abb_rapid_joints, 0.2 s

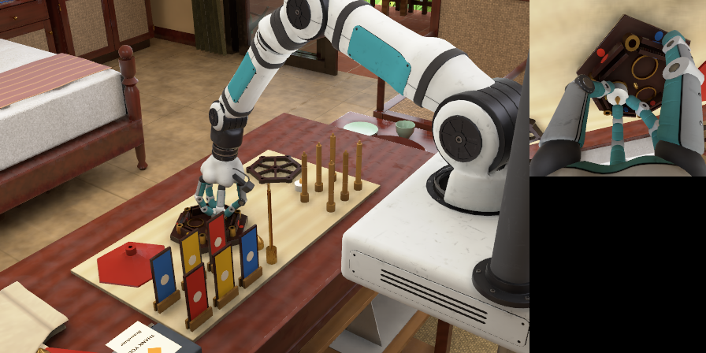R joints 12 66 76 11 33 -43, 689 -105 56, 14 8 -99, 91 37 16, 27, tips 0 -22 145, 93 -30 144, 13 18 146, -13 18 146, -89 -29 145. Torso joints 759. Base. Camera -240 844 875, 56 -68 -49, -78 -62 -4
MoveAbsJ [11.6,65.8,75.7,11.0,32.6,-42.7], vmax, fine, tool0;
g_MoveTo 27.3;
Set_thumb [0.0,-21.6,145.4];
Set_index [92.7,-29.8,143.7];
Set_middle [12.7,17.5,145.8];
Set_ring [-12.8,17.7,145.8];
Set_little [-89.4,-28.9,145.3];
Set_torso [758.6];
Set_base [0.0,0.0,0.0];

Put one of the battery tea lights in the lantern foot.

MoveAbsJ [11.5,65.8,76.4,10.4,31.2,-42.2], vmax, fine, tool0;
g_MoveTo 12.5;
Set_thumb [0.0,0.7,130.9];
Set_index [89.3,-28.8,145.4];
Set_middle [-0.4,-0.5,133.0];
Set_ring [-0.7,0.5,133.9];
Set_little [-89.7,-29.5,145.2];
